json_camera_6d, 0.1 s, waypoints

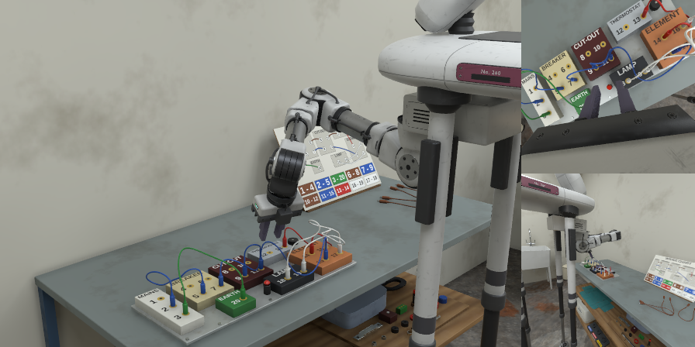R 24 146 1544, -17 74 65, 91 -14 39, 29. Base. Camera 772, -2 -95 -30
{"arm": {"position": [0.024, 0.146, 1.544], "rotation": [-0.378, -0.663, 0.646, 0.909, -0.136, 0.393], "gripper": 0.029}, "base": [0.000, 0.000, 0.000]}

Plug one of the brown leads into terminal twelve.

{"arm": {"position": [0.024, 0.132, 1.577], "rotation": [-0.287, -0.635, 0.717, 0.952, -0.103, 0.289], "gripper": 0.029}, "base": [0.000, 0.000, 0.000]}
